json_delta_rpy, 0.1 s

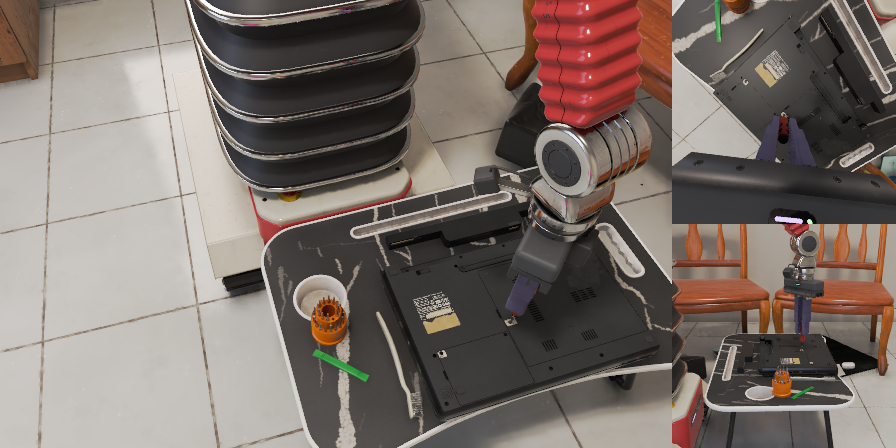R 622 146 361, 0 0 -100, -67 74 0, 17. Camera 922 -190 1023, -58 17 -79, 29 96 -1

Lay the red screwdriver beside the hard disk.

{"arm": {"position": {"x": -0.1, "y": 0.0, "z": -0.4}, "rotation": {"roll": 0.0, "pitch": 0.1, "yaw": -4.9}, "grip": 0.05}}
